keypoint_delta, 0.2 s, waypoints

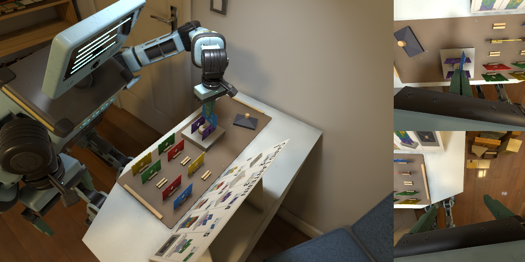R -273 525 265, 0 100 0, -43 0 -90, 110. L 61 601 679, 0 100 0, -82 0 -57, 1. Base. Camera 757, 2 72 69, 100 -3 0

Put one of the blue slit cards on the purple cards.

R500500500 L501504523507500502496500501
